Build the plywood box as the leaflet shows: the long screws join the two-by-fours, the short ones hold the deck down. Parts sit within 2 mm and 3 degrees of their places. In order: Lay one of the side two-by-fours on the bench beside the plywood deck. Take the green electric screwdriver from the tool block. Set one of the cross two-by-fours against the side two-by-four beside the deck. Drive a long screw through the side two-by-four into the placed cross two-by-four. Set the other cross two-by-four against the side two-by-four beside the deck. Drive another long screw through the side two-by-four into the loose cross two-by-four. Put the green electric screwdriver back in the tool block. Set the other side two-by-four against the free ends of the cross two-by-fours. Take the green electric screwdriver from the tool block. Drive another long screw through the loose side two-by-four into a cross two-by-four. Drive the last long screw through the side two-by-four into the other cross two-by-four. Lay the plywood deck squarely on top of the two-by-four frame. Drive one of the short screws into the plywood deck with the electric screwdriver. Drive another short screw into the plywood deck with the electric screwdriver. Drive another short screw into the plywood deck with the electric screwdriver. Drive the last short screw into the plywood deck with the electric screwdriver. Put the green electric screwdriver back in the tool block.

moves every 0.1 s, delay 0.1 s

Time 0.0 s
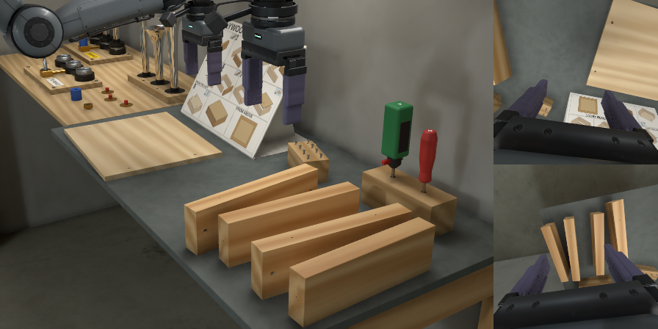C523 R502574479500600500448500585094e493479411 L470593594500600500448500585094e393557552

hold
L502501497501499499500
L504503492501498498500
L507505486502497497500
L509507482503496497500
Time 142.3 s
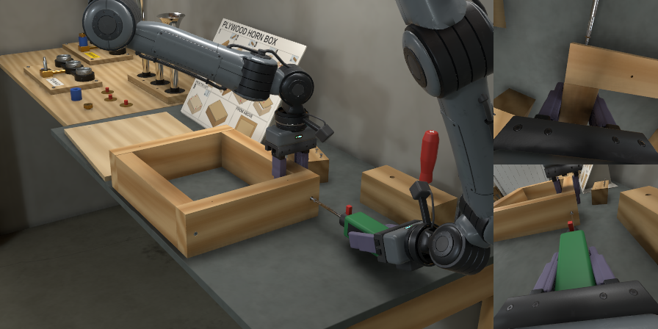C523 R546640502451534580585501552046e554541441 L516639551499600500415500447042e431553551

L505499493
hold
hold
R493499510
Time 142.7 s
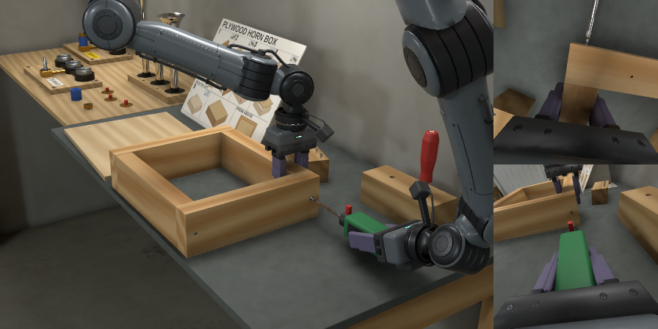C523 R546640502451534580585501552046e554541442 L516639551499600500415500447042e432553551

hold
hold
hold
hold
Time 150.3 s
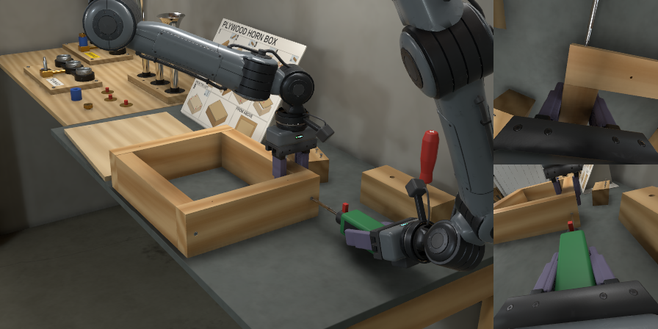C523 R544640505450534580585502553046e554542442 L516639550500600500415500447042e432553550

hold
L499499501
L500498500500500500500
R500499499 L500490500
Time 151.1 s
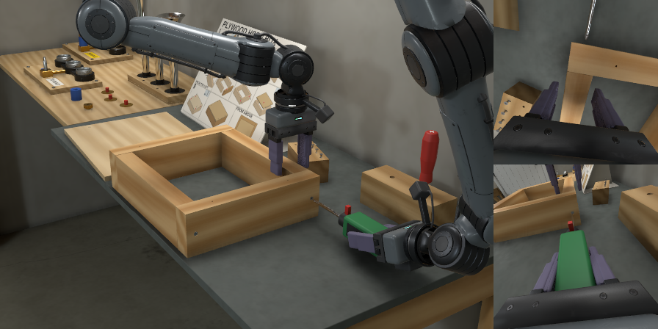C523 R547640500449534579584502554046e556541443 L515624551500600500414500448058e427552554

R509486488497484494500 L477462500500515499500
R507481492496479492500 L467471499500521499500
R505479494495477491500 L461479498500525499500
R506478494494476491500 L459482499500526499500
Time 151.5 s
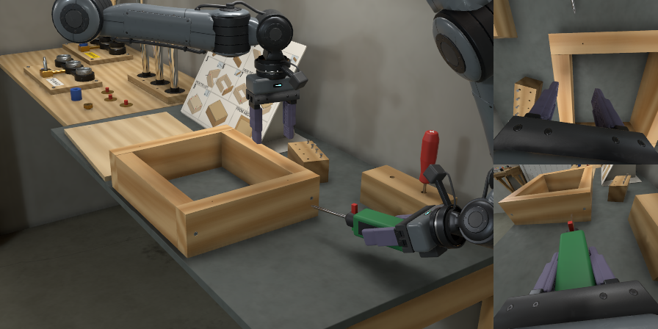C523 R550633496433546559565497576046e565533437 L502610550502600500403502476058e411549559

R506478494494476491500 L459483499501526499500
R507478495495476491500 L462484499501525499500
R507478494495476491500 L464485499500523499500
R508478493495476490500 L472488498500518500500e471484495
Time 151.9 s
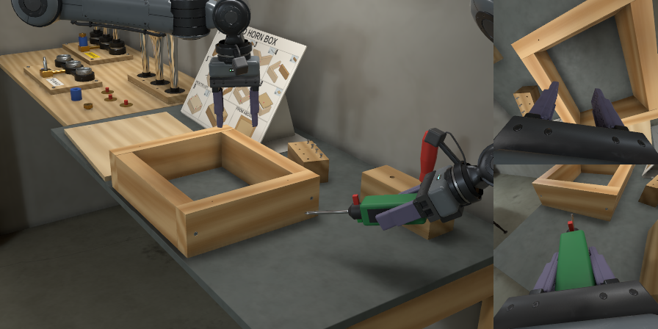C523 R553624493425560527533498594046e575524437 L485603550504600499401504514058e393541561

R509477494497476490500e520481508 L482492498500512500500e482489497
R511477496499476490500e521478510 L492496500e491494499
R510478496501477490500e522476510 L498499500500501500500
R510478496502477490500e520475509
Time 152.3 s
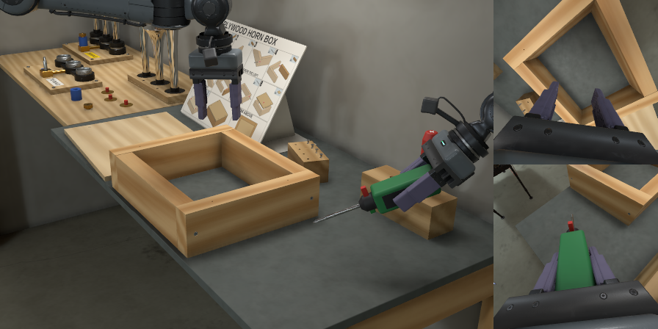C523 R557614491431573499496498600046e584515441 L480600550504600499403505525058e388538560

R511478496503476490500e518475509
R511477497503476490500e518474510
R510477497503477490500e516474510
R511477497504477490500e515473511 L500500500
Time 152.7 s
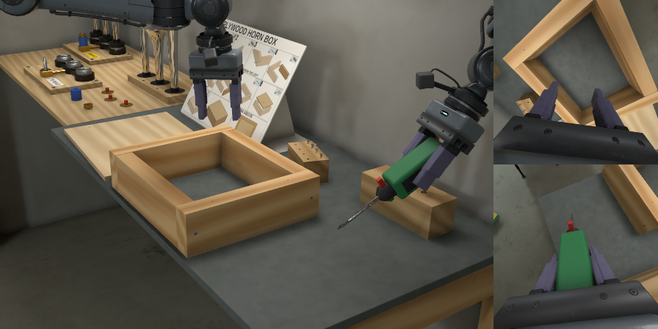C523 R561604489448583480460497592046e592503444 L480600550504600499403505525058e388538560

R512478498504476491500e514472512
R512478498505476491500e512473510
R511477499506477492500e510473507
R511477499507477494500e509471503
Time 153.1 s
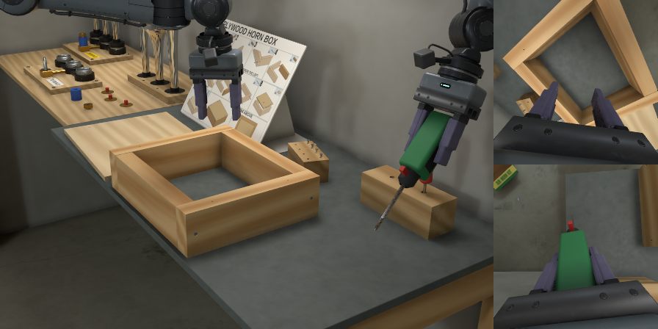C523 R566595488470591472430498571046e597491448 L480601550504600499403504525058e388538560

R511476500509476495500e507470499
R510476501510476496500e503476491
R510477501510477496500e500481484
R510477501510477496500
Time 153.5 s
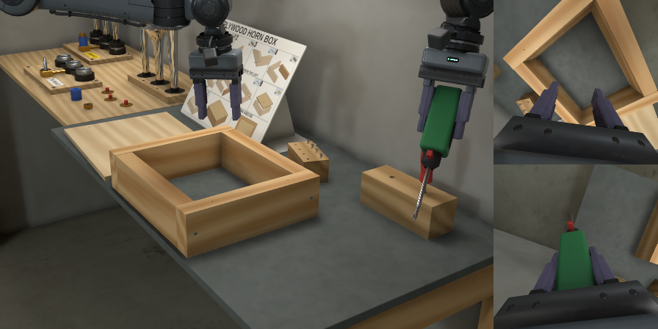C523 R571584488486597478409496540046e599480444 L480600550504600499403504525058e388538560

R510477501510477497500
R509477501510477497500
R509477502510476497500
R509476502510476499500
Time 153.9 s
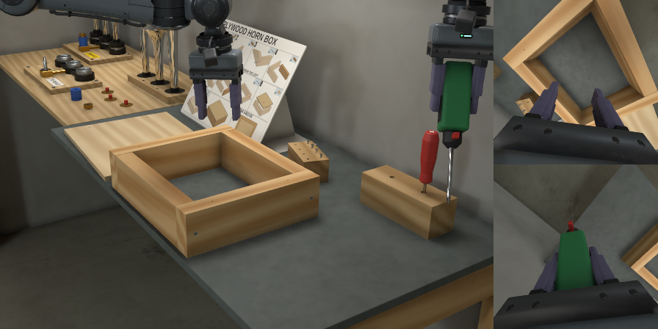C523 R575574489498600491400498504046e596474432 L480601550504600499403505525058e388538560

R508476502510476501500
R507476502510477503500
R507476502510477504500
R506476501510476505500
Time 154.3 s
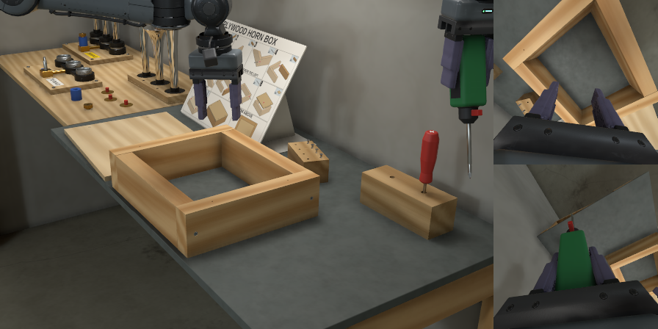C523 R578564489495600505405497468046e589471417 L480600550504600499403505525058e388538560

R506476501509476506500
R506476501509476506500
R506476501510476505500
R505477500509477505500
